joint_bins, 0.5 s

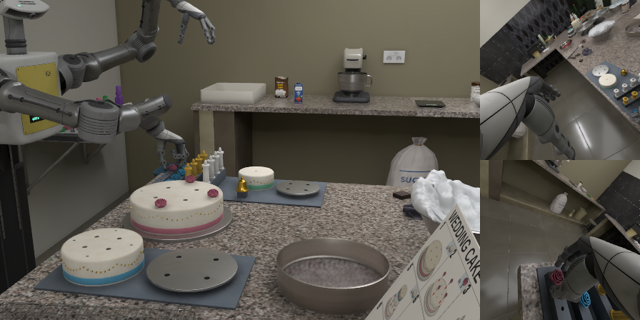R joints 75 20 -72 96 -129 62 -136, 509 176 48, 0 0 -100, 64 77 0, 39, tips 14 23 135, 25 78 135, 6 78 135, -11 44 71. L joints 64 87 -12 116 91 -103 45, 532 415 476, 0 0 -100, -100 0 0, 104, tips 9 10 133, 25 -112 135, 6 -113 135, -11 -113 131. Torso joints 732. Base. Camera 1167 -1494 547, -23 94 -26, 97 23 -1

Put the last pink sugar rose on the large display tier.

128 128 128 128 128 128 128 77 129 132 128 128 125 128 128 125 128 128 128 128 128 128 128 128 128 128 128 255 128 128 128 128 128 128 128 128 128 128 128 128 128 128 128 128
